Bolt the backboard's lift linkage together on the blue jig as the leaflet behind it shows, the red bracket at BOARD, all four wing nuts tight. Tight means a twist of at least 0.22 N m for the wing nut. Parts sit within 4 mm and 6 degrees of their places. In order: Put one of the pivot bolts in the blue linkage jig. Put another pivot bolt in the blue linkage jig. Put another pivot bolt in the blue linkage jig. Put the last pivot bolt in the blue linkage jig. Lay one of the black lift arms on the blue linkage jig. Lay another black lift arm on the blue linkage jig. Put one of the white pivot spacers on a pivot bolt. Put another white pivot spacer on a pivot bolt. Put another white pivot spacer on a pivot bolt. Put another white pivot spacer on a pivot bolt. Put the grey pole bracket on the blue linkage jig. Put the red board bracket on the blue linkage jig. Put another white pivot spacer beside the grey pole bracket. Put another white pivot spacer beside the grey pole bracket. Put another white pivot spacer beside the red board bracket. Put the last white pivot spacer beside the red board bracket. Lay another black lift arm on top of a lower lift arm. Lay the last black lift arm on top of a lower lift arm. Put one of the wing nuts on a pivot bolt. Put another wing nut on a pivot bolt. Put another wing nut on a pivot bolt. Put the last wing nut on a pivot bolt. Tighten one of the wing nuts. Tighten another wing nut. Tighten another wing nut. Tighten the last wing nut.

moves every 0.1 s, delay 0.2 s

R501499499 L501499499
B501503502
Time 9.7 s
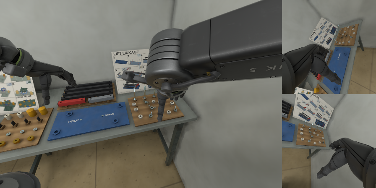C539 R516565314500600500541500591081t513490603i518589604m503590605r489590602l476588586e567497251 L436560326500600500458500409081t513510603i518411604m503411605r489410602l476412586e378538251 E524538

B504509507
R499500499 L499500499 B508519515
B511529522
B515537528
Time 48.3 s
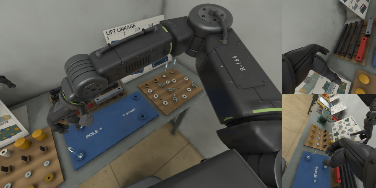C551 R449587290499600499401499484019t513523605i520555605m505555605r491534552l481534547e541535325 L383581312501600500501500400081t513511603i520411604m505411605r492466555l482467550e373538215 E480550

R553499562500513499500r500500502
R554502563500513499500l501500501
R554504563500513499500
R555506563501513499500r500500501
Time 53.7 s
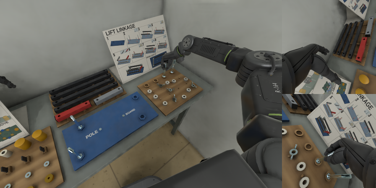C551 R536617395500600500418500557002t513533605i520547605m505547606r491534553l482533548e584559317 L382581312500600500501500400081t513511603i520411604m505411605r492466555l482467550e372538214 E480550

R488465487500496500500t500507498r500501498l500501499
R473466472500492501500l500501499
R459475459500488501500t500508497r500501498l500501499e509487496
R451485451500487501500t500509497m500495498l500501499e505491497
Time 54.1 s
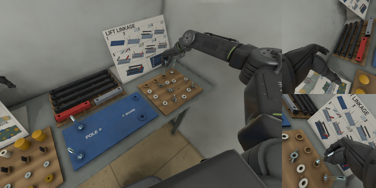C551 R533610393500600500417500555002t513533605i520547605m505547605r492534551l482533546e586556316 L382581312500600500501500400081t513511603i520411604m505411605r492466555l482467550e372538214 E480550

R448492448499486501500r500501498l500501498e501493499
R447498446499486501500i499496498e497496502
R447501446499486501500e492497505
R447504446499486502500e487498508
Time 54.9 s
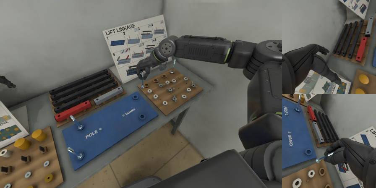C551 R500607360498600500404499527002t513533605i520547605m505547606r492536549l482535544e586551316 L382581312500600500501500400081t513511603i520411604m505411605r492466555l482467550e372538214 E480550

R489516487
R497510494
hold
hold
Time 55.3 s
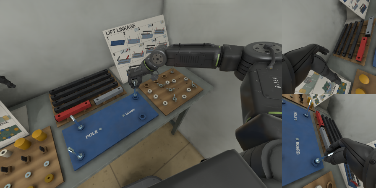C551 R492612352498600499402498519002t513533605i520547605m505547606r492536549l482535544e582554319 L382581312500600500501500400081t513511603i520411604m505411605r492466555l482467550e372538214 E480550

hold
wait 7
R500500499502495500500
R501502499503490500500
R501503499504487499500
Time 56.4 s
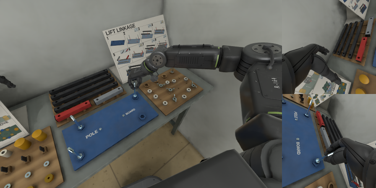C551 R492613352498600498402498519002t513533605i520547605m505547606r492536549l482535544e581554319 L382581312500600500501500400081t513511603i520411604m505411605r492466555l482467550e372538214 E480550

R501503499504487499500
R501503499503488500500
R501503499501491500500
R501503499500499500500
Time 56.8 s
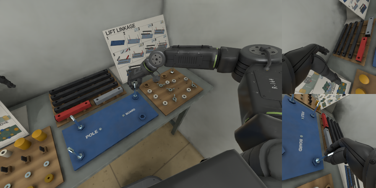C551 R492614352498600502400498507002t513533605i520547605m505547606r492536549l482535544e581556319 L382581312500600500501500400081t513511603i520411604m505411605r492466555l482467550e372538214 E480550

R501503499500507500500e500497500
R501504499500506500500
R500503499500500500500
R500503499500497500500
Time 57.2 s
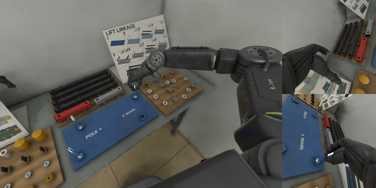C551 R492616352499600503400498504002t513533605i520547605m505547606r492536549l482535544e580557319 L382581312500600500501500400081t513511603i520411604m505411605r492466555l482467550e372538214 E480550

hold
R501500499
hold
hold
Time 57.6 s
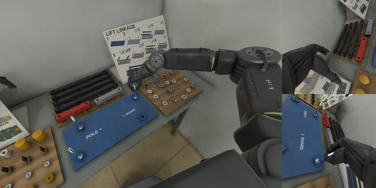C551 R492617352499600503400498502001t513533605i520547605m505547606r492536549l482535544e580557319 L382582312500600500501500400081t513511603i520411604m505411605r492466555l482467550e372538214 E480550

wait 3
R501500500
hold
hold
R501500499
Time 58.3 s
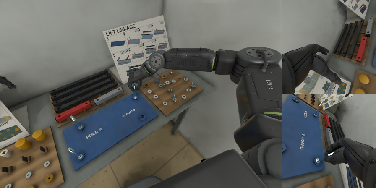C551 R492617352499600503400498502001t513533605i520547605m505547606r492536549l482535544e580557319 L382582312500600500501500400081t513511603i520411604m505411605r492466555l482467550e372538214 E480550

hold
hold
Rt500504499i499498500m500497499
R501499499t500501500i500499500m500499500
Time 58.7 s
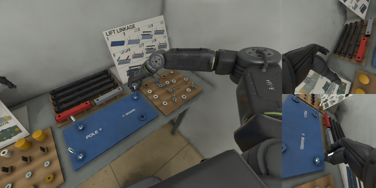C551 R492617352498600503400498502001t513533605i520547605m505547606r492536549l482535544e580558319 L382582312500600500501500400081t513511603i520411604m505411605r492466555l482467550e372538214 E480550

R501498499t500499500i500501500m500501500
R501495500t500499500i500502500m500502500
R501479500t500498500i500503500m500503500
R501460500t500497500i500503500m500503500e503482499 Le501499502
R502441501500502500500t500492499i500508499m500507499r500499502l500499502e504475498
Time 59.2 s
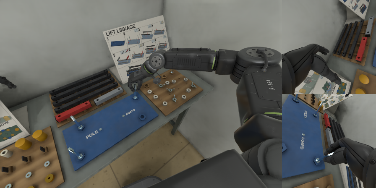C551 R492617352499600503400499502005t513531605i521548605m505549606r492536549l482535544e580557319 L382582312500600500501500400081t513511603i520411604m505411605r492466555l482467550e372538214 E480550

R507433504500505500500i500507500m500505499r500499504l500498503e506472496 Le500503501
R521441518500510500500t499495499i499504500e511479493
R538458532499515500500m500501500r500500503l501499503e516486490
R550476545499518500500e518496489
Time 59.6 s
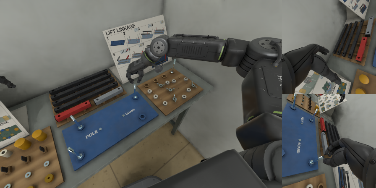C551 R493600353499600503400498505017t513525605i521555605m505554605r492535550l482534546e582550318 L382581312500600500501500400081t513511603i520411604m505411605r492466555l482467550e372537214 E480550

R557490550499519500500r500500502e516499490
R559500552499520500500l500500501
R559505552499520500500l500500501
R559510552499520499500r500500501l500500501
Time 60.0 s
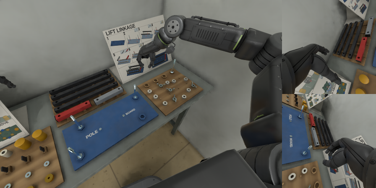C551 R507589366499600502403498523020t513523604i520556605m505555605r492535553l482533548e588546315 L382581312500600500501500400081t513511603i520411604m505411605r492466555l482467550e372538214 E480550

R558513552500520499500l500500501
R558516552500521499500r500499501e494507504
R557519550500521499500e489505507
R553521547500520499500
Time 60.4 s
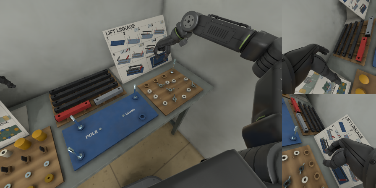C551 R524591382499600501409499542020t512523604i520556605m505555605r492535555l482533549e590549313 L382581312500600500501500400081t513511603i520411604m505411605r492466555l482467550e372538214 E480550

R547523542501517499500
R534523530501513499500
R521522518501509499500
R511515508
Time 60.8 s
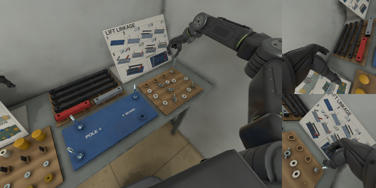C551 R545597400499600499423500564020t512523604i520556605m505555605r492534555l482532550e585551316 L382580312500600500501500400081t513511603i520411604m505411605r492466555l482467550e372538214 E480550

R504508503
hold
hold
hold
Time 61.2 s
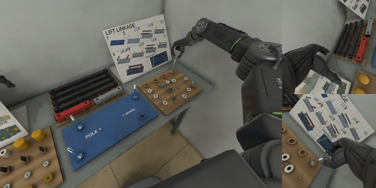C551 R550603405499600500429500570020t512523604i520556605m505555605r492534555l482532550e582554318 L382580312500600500501500400081t513511603i520411604m505411605r492466555l482467550e372538214 E480550

hold
hold
hold
R499499498
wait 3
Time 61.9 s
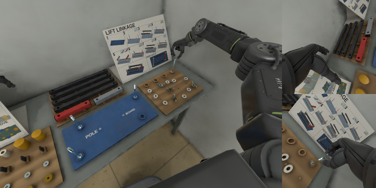C551 R550603405500600500429500570020t512523604i520556605m505555605r492534555l482532550e582554318 L382580312500600500501500400081t513511603i520411604m505411605r492466555l482467550e372538214 E480550

R500504498
R500510497500501500500
R500521497
R500529498
R500530498
